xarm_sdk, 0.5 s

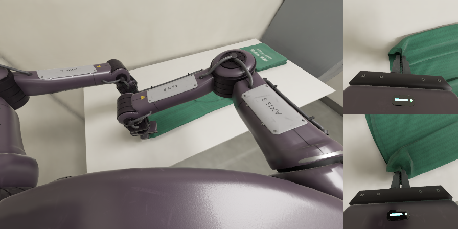R 365 123 37, 22 1 -98, 14 -99 2, 4. L 543 196 37, 25 1 -97, 14 -99 2, 5. Base. Head 0 58. Camera 125 3 602, 53 0 -85, 0 -100 0
right.set_servo_cartesian([364.8, 123.4, 36.9, 178.7, -12.4, 8.6])
right.set_gripper_position(29)
left.set_servo_cartesian([542.7, 196.5, 36.7, 178.7, -14.4, 8.2])
left.set_gripper_position(35)
base.move(0.0, 0.0, 0.0)
head.move(0.0, 58.0)

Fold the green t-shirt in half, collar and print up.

right.set_servo_cartesian([378.1, 91.1, 79.5, 180.2, -11.9, 8.3])
right.set_gripper_position(28)
left.set_servo_cartesian([556.6, 165.3, 79.2, 179.9, -14.1, 8.0])
left.set_gripper_position(0)
base.move(0.0, -0.2, 0.0)
